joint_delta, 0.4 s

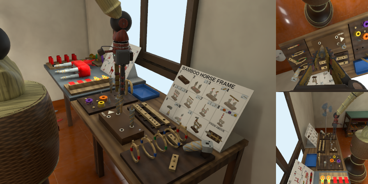R joints 13 3 35 108 2 35 0, 470 -95 964, 0 2 -100, 25 97 2, 23. Torso joints 251. Base. Camera 109 -818 1320, 48 77 -42, 86 -52 2

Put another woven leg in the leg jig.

R518554542484494422470497 B500500500
